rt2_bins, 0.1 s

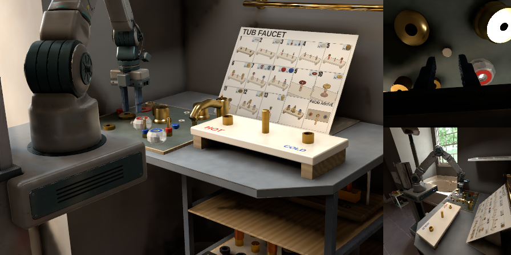R 495 299 59, 0 0 -100, 29 -96 0, 35. Base. Camera -557 -961 496, 69 66 -30, 68 -73 -4

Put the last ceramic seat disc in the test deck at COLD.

0 128 128 121 128 128 128 173 128 128 128
